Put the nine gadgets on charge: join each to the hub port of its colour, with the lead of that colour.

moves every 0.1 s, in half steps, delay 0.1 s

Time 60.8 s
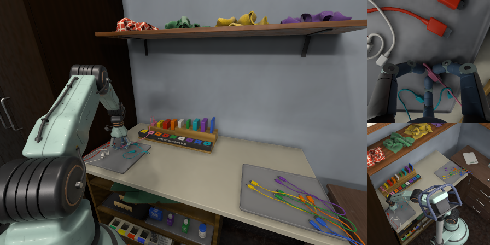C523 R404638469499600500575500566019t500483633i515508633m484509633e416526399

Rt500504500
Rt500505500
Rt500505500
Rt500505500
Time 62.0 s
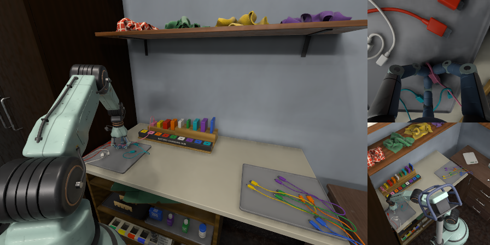C523 R404638469499600500575500566011t500493631i515509632m486506631e416526399

R500480500m509497495
R500472500t500505497
R500464500
R500462500
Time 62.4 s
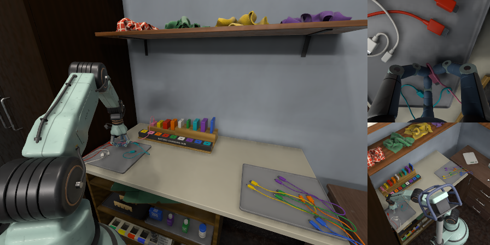C523 R404634469499600500575500566010t500493631i515509632m486506631e416524398

R498464501
R500474500
R500482500
hold
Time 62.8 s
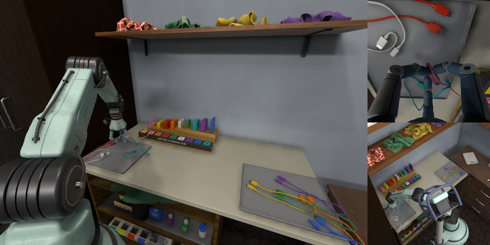C523 R404627469499600500575500566010t500493631i515509632m486506631e417520396

hold
hold
R500494500503502501500
R500488500505508504500
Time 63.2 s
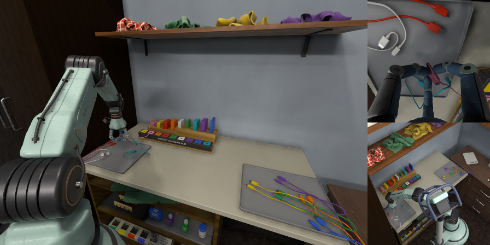C523 R404626469499600500575500566010t500493631i515509632m486506631e417519396

R502478499509516506500
R502472499511520507500
R501464497515526510500
R503456498520534514500
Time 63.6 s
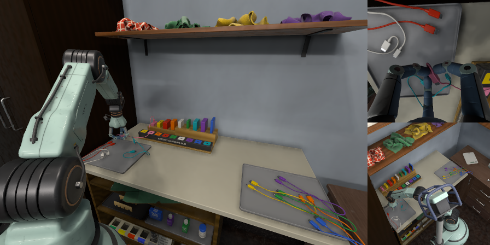C523 R404621470496600507581500558010t500493631i515509632m486506631e418514392

R507450503522540517500
R513450506523546519500
R520454514526550519500
R523458519527550521500
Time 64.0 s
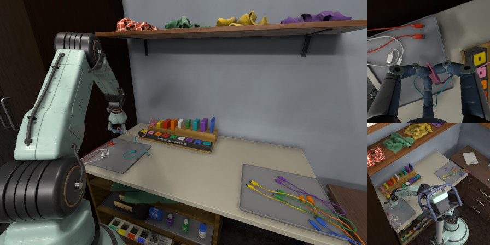C523 R405611471488596525595503531010t500493631i515509632m486506631e422502384

R529464525527550521500
R538472531527552521500
R542478535527552521500
R548484537525552522500
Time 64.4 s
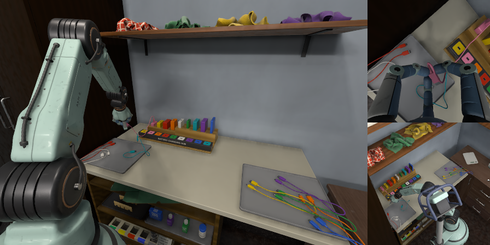C523 R412602477488586549598517495010t500493631i515509632m486506631e425496377

R552488536526552524500
R553494533526550524500
R555500530527550526500
R556504527527548528500
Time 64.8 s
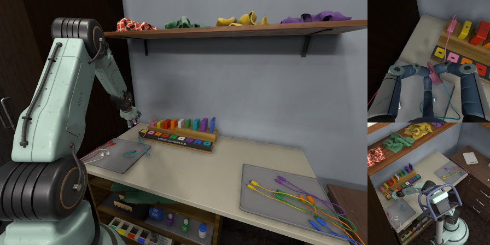C523 R423599485496573568585538463010t500493631i515509632m486506631e428496378

R553510526527546528500
R553512529528544527500
R550516533530540526500
R544518534529538525500
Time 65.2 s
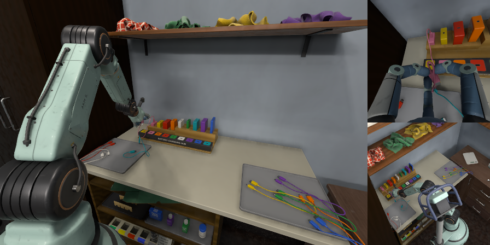C523 R435600492508559581558563448010t500493632i515509632m486506631e430500382

R537518534527532521500
R529516532524526516500
R521512531521520511500
R515512528517514509500
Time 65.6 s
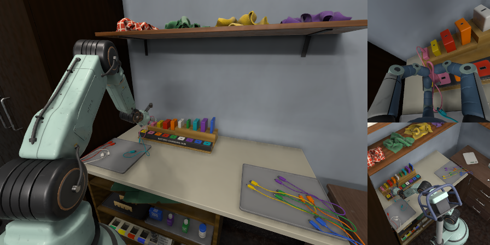C523 R444603499520544588534581452010t500493632i515509632m486506631e431509389

R509508523513510506500
R507504515509508504500
R501502506
R499502503503500501500
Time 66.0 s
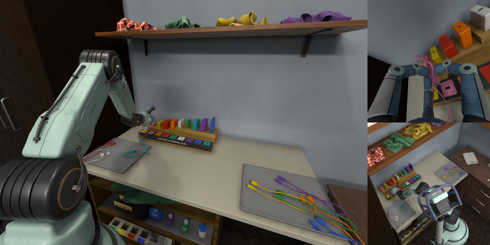C523 R446605504526536590525587458010t500493632i515509632m486506631e431515394

R500500500
hold
hold
hold
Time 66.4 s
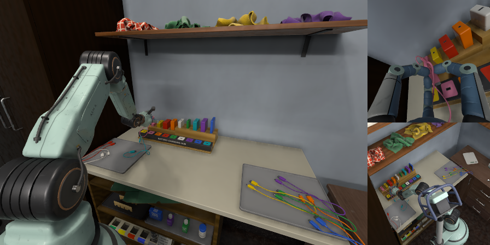C523 R446605505525535590525588459010t500493632i515509632m486506631e431516394

R500504500498500501500
R501512502
R503522501498502504500
R502530499497502507500
R502532499497500507500
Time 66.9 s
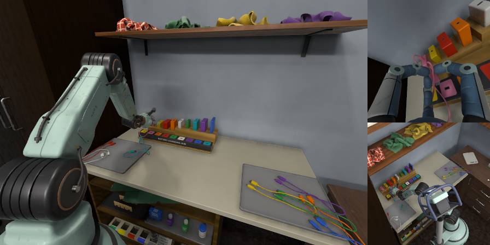C523 R447608505525537589523588457010t500493632i515509632m486506631e431517395

R504532500496500505500
R504524500496502505500
R502516499495502503500
R499506498497500502500
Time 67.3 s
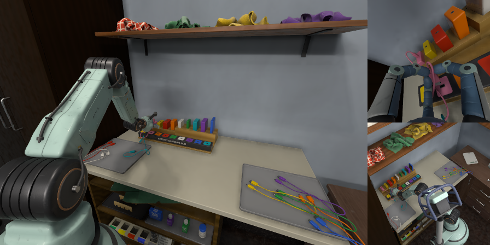C523 R447615505525541588519587455010t500493632i515509632m486506631e432520397

hold
R500500500
hold
hold
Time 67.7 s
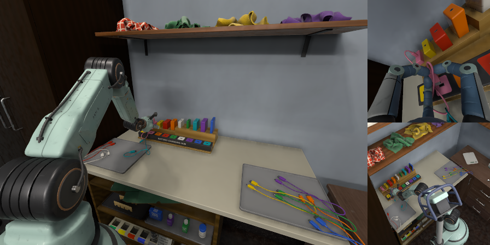C523 R447615504524542588518587454010t500493632i515509632m486506631e432520397

hold
R502502499
R502504496
R504506495
R502508496
R498510501
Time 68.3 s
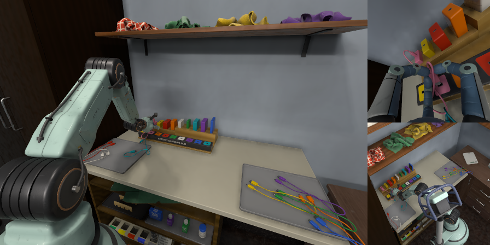C523 R448616504524542588518587454010t500493632i515509632m486506631e432521397

R498510504
R498508504
R498506504
R497506502
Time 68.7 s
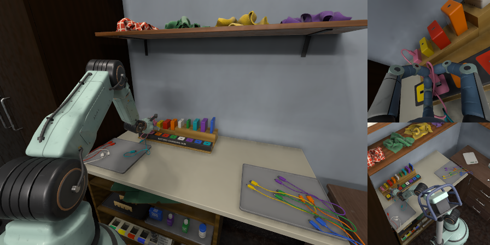C523 R447618504524542588518587454010t500493632i515509632m486506631e432522398

R497506502
R499506503
R499506503
R499506498
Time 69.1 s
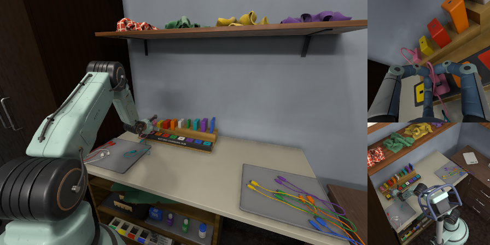C523 R447619505524542588518587454010t500493632i515509632m486506631e432524399

R498506497
R500506496
R500506496
R500500500
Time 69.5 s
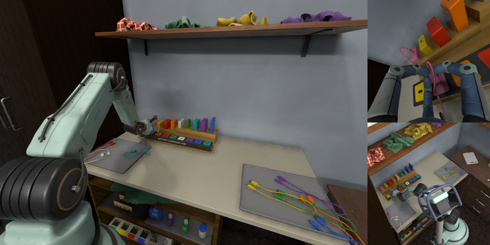C523 R447620505524542588518587454010t500493632i515508632m486505631e431524399

hold
hold
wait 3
R499500498
R495500496
